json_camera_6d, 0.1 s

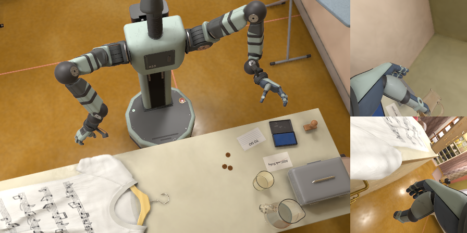R -428 115 1631, 4 34 94, -88 46 -12, 54, tips 13 7 105, 18 73 106, 3 74 105, -10 73 102. L 420 -64 1414, -13 91 -39, -99 -8 13, 81, tips 13 10 103, 18 -89 104, 3 -89 105, -11 -90 102. Camera 2513, 1 -39 -92
{"right": {"position": [-0.428, 0.115, 1.631], "rotation": [0.471, 0.823, -0.318, -0.881, 0.456, -0.124], "gripper": 0.054, "thumb": [0.013, 0.007, 0.105], "index": [0.018, 0.073, 0.106], "middle": [0.003, 0.074, 0.105], "ring": [-0.010, 0.073, 0.102]}, "left": {"position": [0.420, -0.064, 1.414], "rotation": [-0.089, -0.407, -0.909, -0.988, -0.084, 0.134], "gripper": 0.081, "thumb": [0.013, 0.010, 0.103], "index": [0.018, -0.089, 0.104], "middle": [0.003, -0.089, 0.105], "ring": [-0.011, -0.090, 0.102]}}

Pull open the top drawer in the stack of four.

{"right": {"position": [-0.428, 0.126, 1.656], "rotation": [0.603, 0.758, -0.251, -0.797, 0.586, -0.146], "gripper": 0.047, "thumb": [0.013, 0.008, 0.105], "index": [0.018, 0.071, 0.106], "middle": [0.003, 0.072, 0.105], "ring": [-0.010, 0.072, 0.102]}, "left": {"position": [0.419, -0.064, 1.414], "rotation": [-0.089, -0.408, -0.909, -0.987, -0.083, 0.134], "gripper": 0.081, "thumb": [0.013, 0.010, 0.103], "index": [0.018, -0.089, 0.104], "middle": [0.003, -0.089, 0.105], "ring": [-0.011, -0.090, 0.102]}}
